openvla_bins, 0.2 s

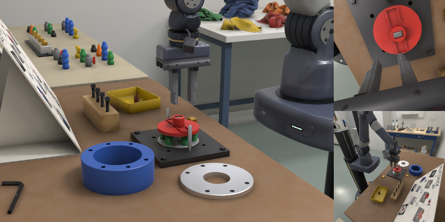R 35 -31 1215, 0 95 33, -92 13 -38, 31. Base. Camera 1329, 0 -95 -33

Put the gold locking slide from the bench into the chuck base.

137 116 162 128 128 128 71 128 128 128
